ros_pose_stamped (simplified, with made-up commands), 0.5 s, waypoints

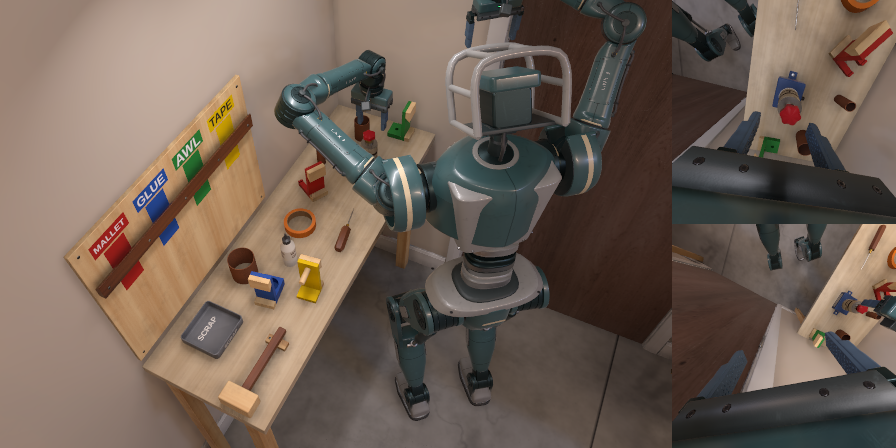R 395 -133 504, 0 0 -100, 0 100 0, 110. L 452 168 237, 0 -1 -100, 63 77 -1, 64. Base. Camera -795 513 1421, 60 -10 -79, -23 -97 -4
right_pose: {position: {x: 0.3949, y: -0.1328, z: 0.5040}, orientation: {x: 0.000, y: 1.000, z: 0.000, w: 0.000}}
right_gripper: {position: 0.1100}
left_pose: {position: {x: 0.4523, y: 0.1682, z: 0.2374}, orientation: {x: 0.336, y: 0.942, z: -0.005, w: 0.001}}
left_gripper: {position: 0.0637}
base: {forward: 0.0000, left: 0.0000, turn_left: 0.000}

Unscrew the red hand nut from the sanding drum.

right_pose: {position: {x: 0.3946, y: -0.1328, z: 0.5033}, orientation: {x: 0.000, y: 1.000, z: 0.000, w: 0.000}}
left_pose: {position: {x: 0.4681, y: 0.1724, z: 0.1796}, orientation: {x: 0.344, y: 0.939, z: -0.005, w: 0.001}}
base: {forward: 0.0005, left: 0.0000, turn_left: 0.000}
